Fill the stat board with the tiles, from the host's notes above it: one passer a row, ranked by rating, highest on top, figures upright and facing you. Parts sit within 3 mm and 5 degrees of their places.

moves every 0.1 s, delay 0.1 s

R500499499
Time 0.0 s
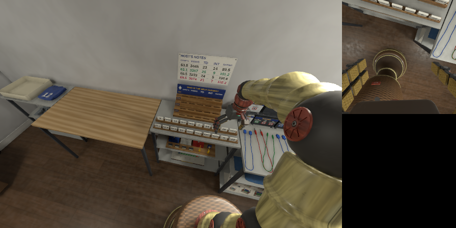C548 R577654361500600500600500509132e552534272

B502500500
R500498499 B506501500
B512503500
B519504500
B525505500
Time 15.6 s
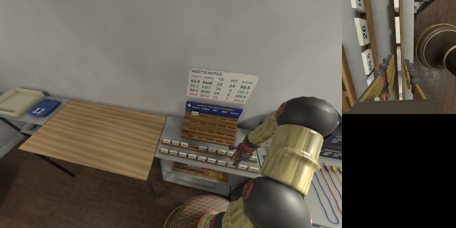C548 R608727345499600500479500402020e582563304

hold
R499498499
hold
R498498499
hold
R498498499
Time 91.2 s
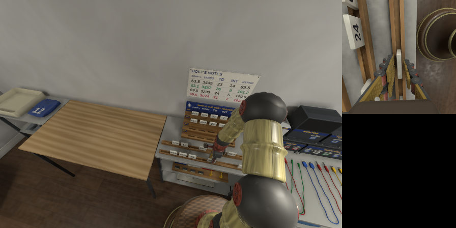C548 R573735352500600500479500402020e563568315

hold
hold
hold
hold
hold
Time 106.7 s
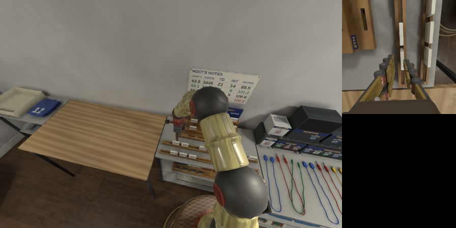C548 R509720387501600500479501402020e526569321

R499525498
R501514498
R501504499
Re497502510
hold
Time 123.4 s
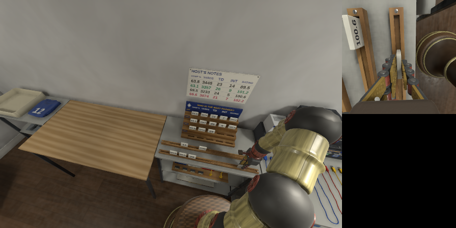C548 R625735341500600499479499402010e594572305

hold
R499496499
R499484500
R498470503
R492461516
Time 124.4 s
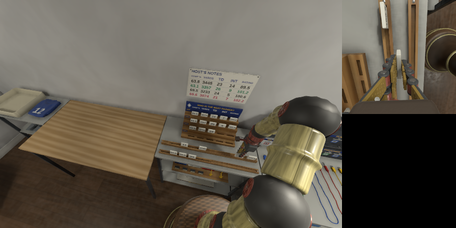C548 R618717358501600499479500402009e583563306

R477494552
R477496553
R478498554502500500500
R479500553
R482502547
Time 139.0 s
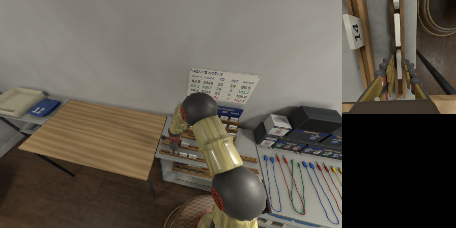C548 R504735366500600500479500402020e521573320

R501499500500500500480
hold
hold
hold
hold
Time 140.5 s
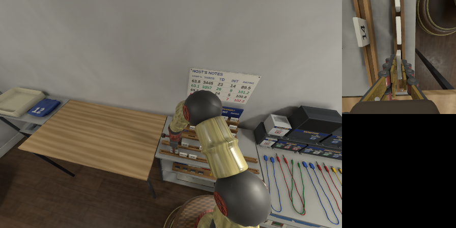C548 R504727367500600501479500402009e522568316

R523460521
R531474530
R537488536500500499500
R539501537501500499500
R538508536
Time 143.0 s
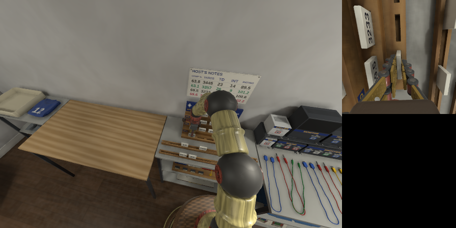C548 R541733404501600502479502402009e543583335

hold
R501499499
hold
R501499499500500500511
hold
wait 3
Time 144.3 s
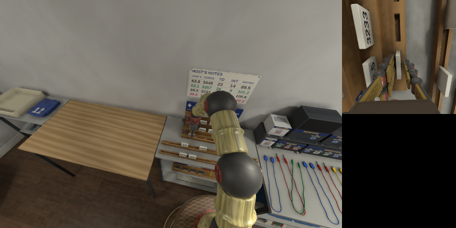C548 R541733404501600502479502402020e543583334

R506454479
R513458468
R521467461499500501500
R528482457498500501500
R532496456
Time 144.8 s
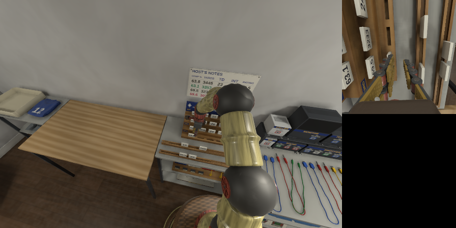C548 R546713393500600503480503402020e546565321

R530515459497501500500
R525529466
R517537478
R509538488
R503530496
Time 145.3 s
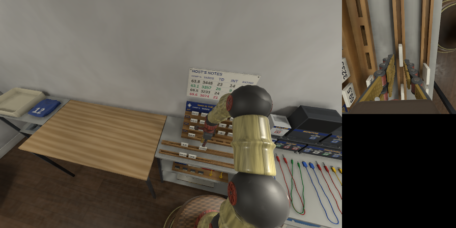C548 R559722376500600500479500402020e553565318

R501521498
R500510499
hold
R500498499
hold
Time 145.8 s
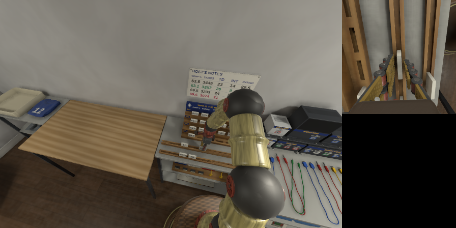C548 R560732375500600500479500402020e554572322

hold
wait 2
R499499499
hold
hold
R500498499
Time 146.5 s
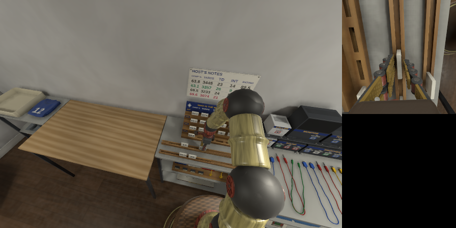C548 R559732375500600500479500402020e554572323

hold
R500498499500500500480
hold
hold
hold
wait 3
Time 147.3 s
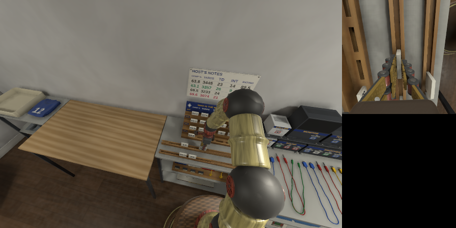C548 R559732375500600500479500402009e554572323

hold
R500494499
R500483499
R500474505
R498473518
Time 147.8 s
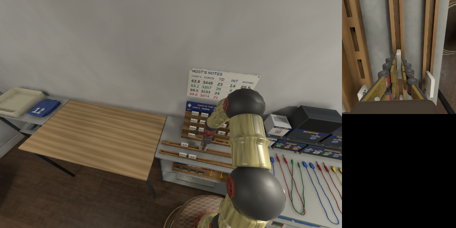C548 R559730374500600500479500402009e554570321

R497481531500500500500
R498494541501500500500
R499505542
R501510537502500500500
R503508529
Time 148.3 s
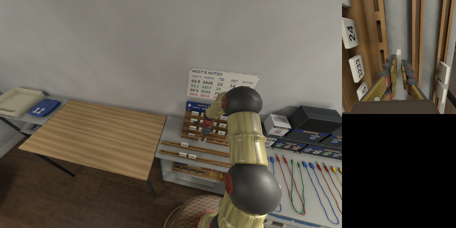C548 R558724391500600500479500402009e553572325

R504506519
R503503511
R501501504
hold
hold
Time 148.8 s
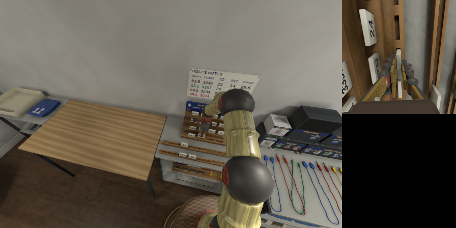C548 R559727400500600502479502402009e553578330

R500503499
R500508500
R500511499
R500510499501499500500
R500508499
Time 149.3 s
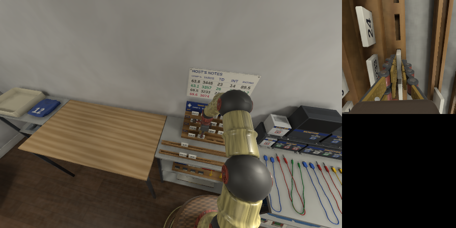C548 R559731400500600502479502402009e553580332

R500506499
R500503499
hold
hold
R500499499500500500511
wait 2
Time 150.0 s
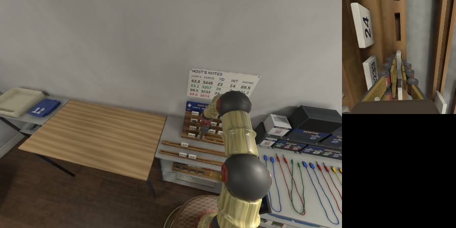C548 R559734401501600503480503402009e553582333

hold
hold
hold
hold
hold
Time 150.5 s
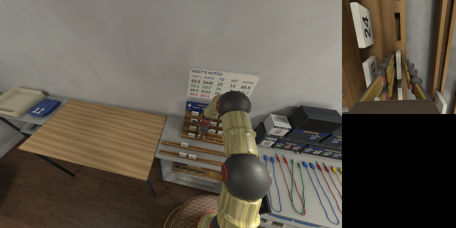C548 R559734401500600503480503402020e553582333

R500491499
R500477499
R497463493
R491455481
R484456468499500500500
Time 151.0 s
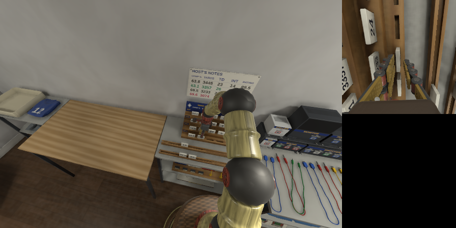C548 R558724398500600503480503402020e553576329

R479463459
R476474453
R474484451498500500500
R473494450
R473506449498500501500
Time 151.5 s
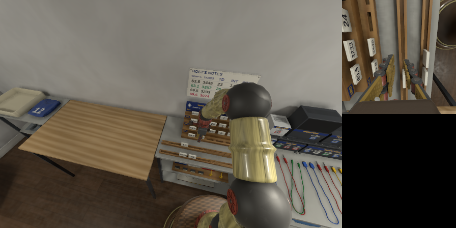C548 R547710378501600502479502402020e547559312

R477521454498500501500
R483536464
R489544478
R495544489
R499535496
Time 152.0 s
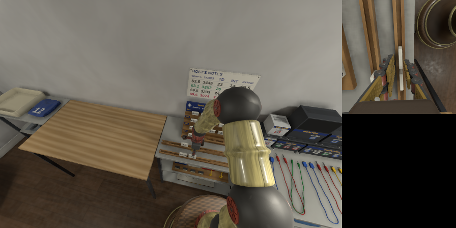C548 R538725360501600500479500402020e542561311

R501525498
R501513499
R501505498
hold
hold
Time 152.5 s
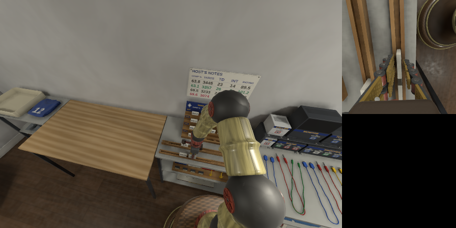C548 R538735359500600500479500402020e541569318

hold
R501498499500500500480
hold
hold
hold
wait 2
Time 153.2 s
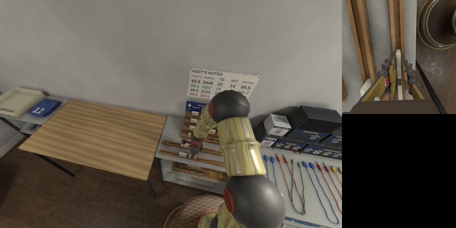C548 R538735359500600500479500402010e541569318

hold
hold
hold
hold
R501491500
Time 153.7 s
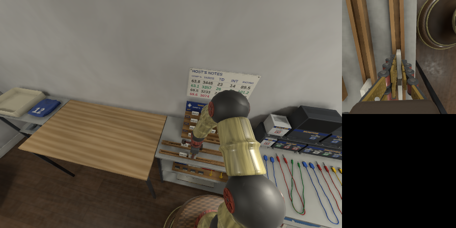C548 R538735359500600500479500402009e541569318

R501478500
R508466506
R521463515
R534470526
R542483533500500500500
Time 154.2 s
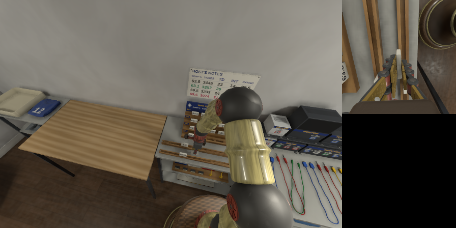C548 R543722364500600501479501402009e544562313

R544495536
R544501536501500499500
R543505535
R543508536502500499500
R539510534
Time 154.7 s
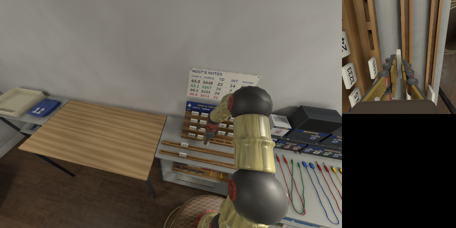C548 R567723384500600501479501402009e558569321

R533510531
R524508526
R514506519
R507503511
R502501503501500499500
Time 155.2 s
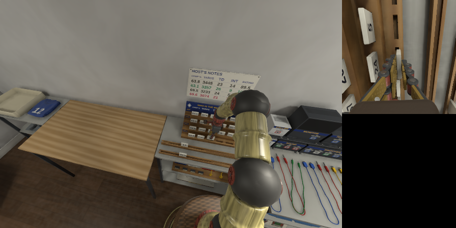C548 R578727396500600501479501402009e563576327

hold
hold
R499498500
R499501500
R499506499
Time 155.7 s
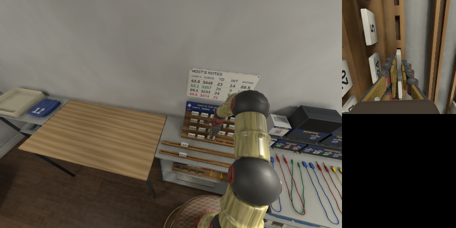C548 R578728397501600502479502402009e563578329

R499510498
R499510498
R499508499
R500507499501500500500
R500505499
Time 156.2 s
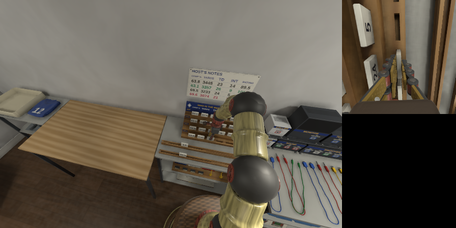C548 R578733397501600502479502402009e564581330

hold
hold
R499499499500500500511
hold
hold
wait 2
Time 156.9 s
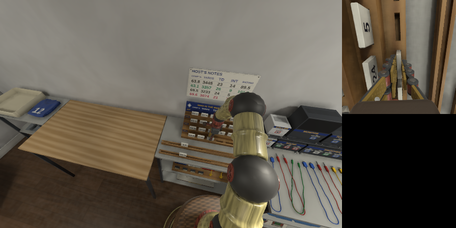C548 R578734397501600503479503402009e564581331

hold
R500495499
R499484499
R496470498
R484460495
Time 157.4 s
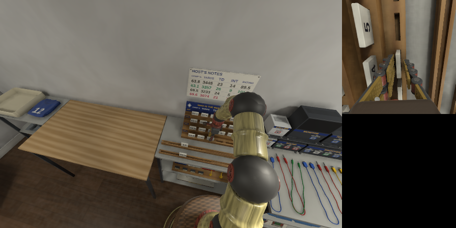C548 R578732396500600502479503402020e564580330

R469459491499500500500
R456467487
R448477486
R445488485
R444494485499500501500
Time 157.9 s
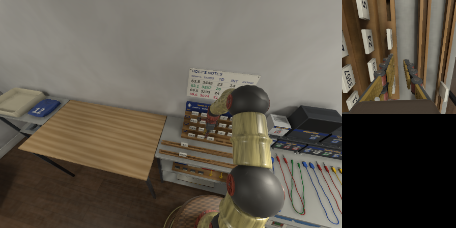C548 R562715392501600502479503402020e554567321

R444500485498500501500
R444505485
R447513486
R452521486
R467530490
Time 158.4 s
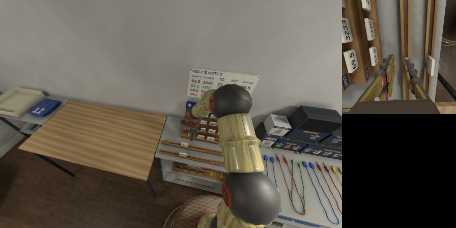C548 R534716385501600501479501402020e539565318

R484534495
R496530498
R500521499
R501509499500500501500
R501502498
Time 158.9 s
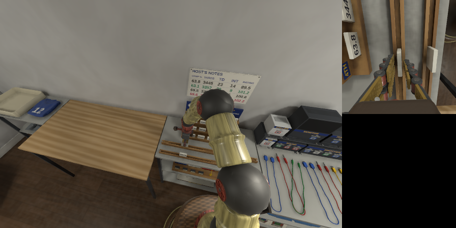C548 R524731382501600500479500402020e534574324

hold
hold
hold
hold
hold
R502498499
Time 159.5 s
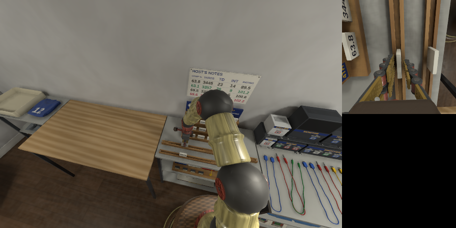C548 R524732382500600500479500402020e534574325

hold
hold
hold
R501498499500500500480
hold
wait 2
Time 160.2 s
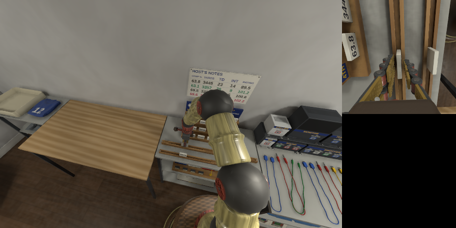C548 R525732382500600500479500402018e534574325

hold
hold
hold
hold
hold
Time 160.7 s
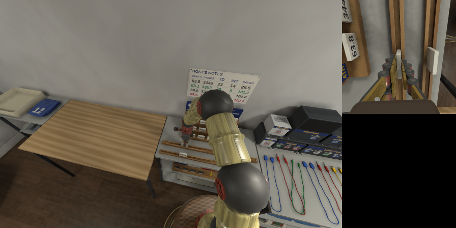C548 R525732382500600500479500402009e534574325

hold
R501491499
R502478499
R511468498
R527466495
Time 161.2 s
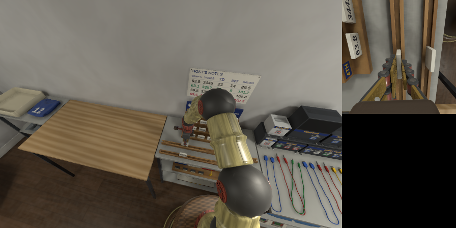C548 R525727382500600500479500402009e534572323

R543473493500500500500
R553483493
R556494494
R557500495500500499500
R557503497
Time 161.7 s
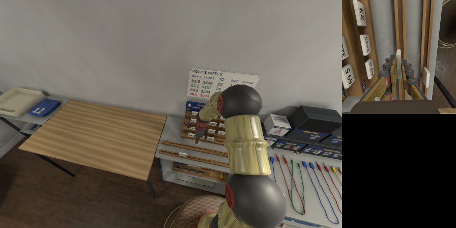C548 R548718380499600501479500402009e546564317

R556505498501500499500
R556507500
R556509502
R555510507
R553511512501500499500
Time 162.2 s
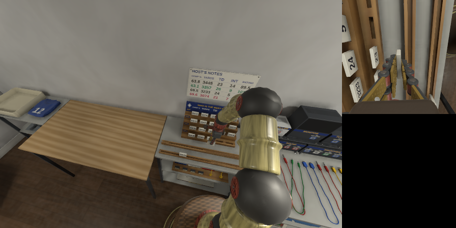C548 R577722381499600501479501402009e561567318

R547511517
R538509521
R526506522
R514503519
R505500513
